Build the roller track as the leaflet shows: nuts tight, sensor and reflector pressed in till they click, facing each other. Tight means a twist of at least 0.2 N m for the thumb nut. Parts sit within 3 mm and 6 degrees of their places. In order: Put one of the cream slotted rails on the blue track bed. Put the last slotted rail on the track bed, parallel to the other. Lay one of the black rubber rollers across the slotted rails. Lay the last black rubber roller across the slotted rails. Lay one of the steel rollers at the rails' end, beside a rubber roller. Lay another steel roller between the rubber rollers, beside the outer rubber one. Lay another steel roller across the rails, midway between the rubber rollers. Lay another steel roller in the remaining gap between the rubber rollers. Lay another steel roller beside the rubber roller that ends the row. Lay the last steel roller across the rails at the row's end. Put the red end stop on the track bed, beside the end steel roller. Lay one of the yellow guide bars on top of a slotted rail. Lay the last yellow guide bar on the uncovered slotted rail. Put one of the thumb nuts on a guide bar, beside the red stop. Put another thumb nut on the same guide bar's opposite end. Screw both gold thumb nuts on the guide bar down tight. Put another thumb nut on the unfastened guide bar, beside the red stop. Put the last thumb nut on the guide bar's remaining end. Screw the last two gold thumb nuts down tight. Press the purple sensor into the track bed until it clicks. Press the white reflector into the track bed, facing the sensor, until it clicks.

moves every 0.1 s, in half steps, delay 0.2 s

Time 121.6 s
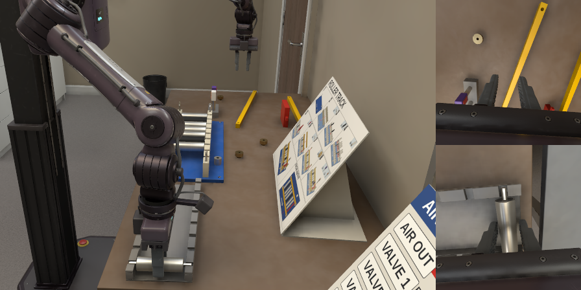C524 R479639417500600500499500400027e426529454 L532607678500600500600500499032e461511683

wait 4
R497498504
hold
hold
hold
R497470504
R499444508
R499432530
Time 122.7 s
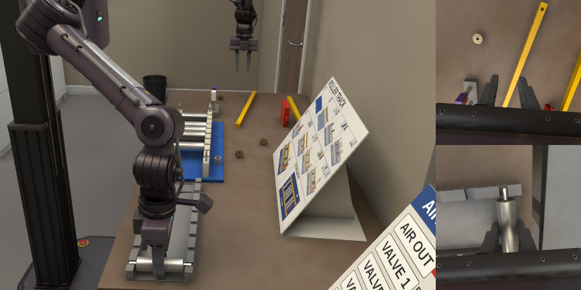C524 R479637418500600500499500400027e425528453 L532607678500600500600500499032e461511683

R499432561
R501452586
R502476600
R505488607
R505488609
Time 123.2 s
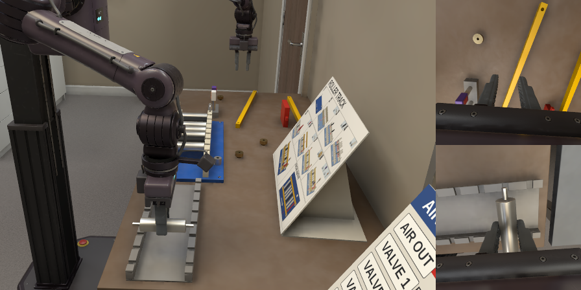C524 R480623435500600500499500400027e414524450 L531607679500600500600500499032e461511683

R503488608
R501488606
R503488606e526492503
R503488606e536492505
R503488606e543494508
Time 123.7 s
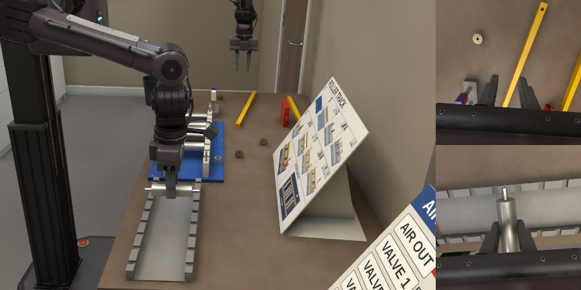C524 R482621464500600500499500400027e414524450 L531607678500600500600500499032e461511683

R503488606e546496513
R505486607e556494516
R503488604e563492524
R503488604e570494529
R503488606e575494536
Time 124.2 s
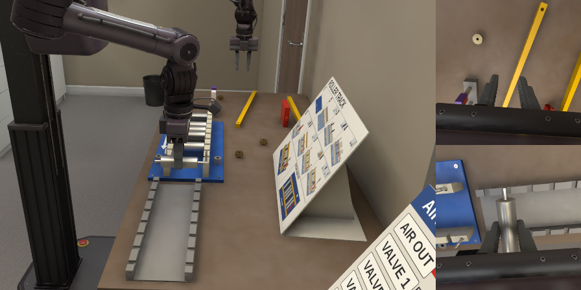C524 R483618493500600500499500400027e427522454 L532607679500600500600500499032e461511683

R501492606
R501498604
R502514600
R502532590
R502538567
